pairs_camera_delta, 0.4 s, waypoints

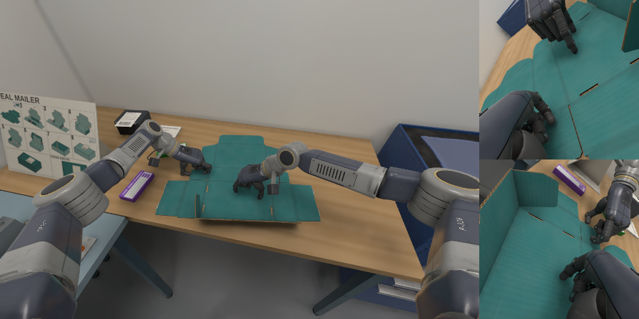R 31 119 692, 0 71 70, -95 -23 23, 45, tips 14 8 125, 15 92 126, 6 44 73, -10 41 64, -22 39 59. L -164 61 777, 8 71 70, -100 9 2, 31, tips 16 -15 107, 16 -78 108, 6 -44 75, -10 -40 66, -22 -39 60. Base. Camera 587, 0 -71 -70

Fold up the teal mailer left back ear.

R: position x=+5 y=+14 z=+11 rotation rx=-0.3 ry=-0.2 rz=+0.2 grip=+8 thumb thumb_x=+1 thumb_y=-8 thumb_z=+0 index index_x=+0 index_y=+1 index_z=+0 middle middle_x=+0 middle_y=+0 middle_z=-1 ring ring_x=+0 ring_y=+0 ring_z=-1 little little_x=+0 little_y=+0 little_z=+0 | L: position x=+9 y=-14 z=-12 rotation rx=-0.2 ry=+0.4 rz=-0.3 grip=-3 thumb thumb_x=-1 thumb_y=-3 thumb_z=-1 index index_x=-1 index_y=+0 index_z=+1 middle middle_x=+0 middle_y=+0 middle_z=-1 ring ring_x=+0 ring_y=+0 ring_z=+1 little little_x=+0 little_y=+0 little_z=+1 | base forward=+0 left=+0 turn_left=+0.0
